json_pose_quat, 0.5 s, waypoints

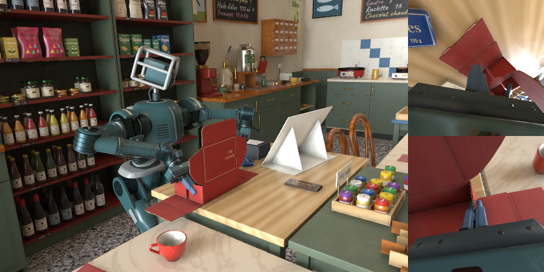R 477 -226 48, 79 -2 -62, -2 -100 0, 2. L 439 139 87, 12 -47 -88, 60 -67 44, 0. Base. Camera 1252 -1034 544, -64 73 -24, 75 65 -4
{"right": {"position": [0.477, -0.226, 0.048], "rotation": [0.005, 0.899, -0.009, 0.438], "gripper": 0.002}, "left": {"position": [0.439, 0.139, 0.087], "rotation": [0.248, 0.913, 0.323, -0.023], "gripper": 0.000}, "base": [0.000, 0.000, 0.000]}

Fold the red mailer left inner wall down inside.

{"right": {"position": [0.478, -0.227, 0.043], "rotation": [0.009, 0.897, -0.009, 0.441], "gripper": 0.000}, "left": {"position": [0.459, 0.202, 0.051], "rotation": [0.319, 0.933, 0.167, -0.026]}}
